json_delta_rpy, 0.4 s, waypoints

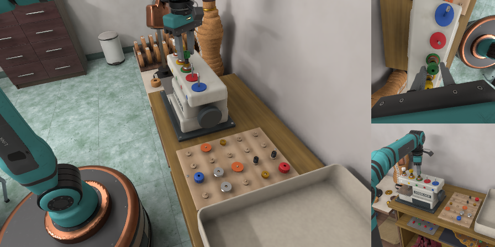R 606 -46 229, 0 0 -100, -97 -23 0, 34. Camera 300 -634 530, 32 67 -67, 87 -49 -8

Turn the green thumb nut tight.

{"arm": {"position": {"x": 0.1, "y": -0.6, "z": -0.3}, "rotation": {"roll": 0.3, "pitch": 0.1, "yaw": 59.1}}}
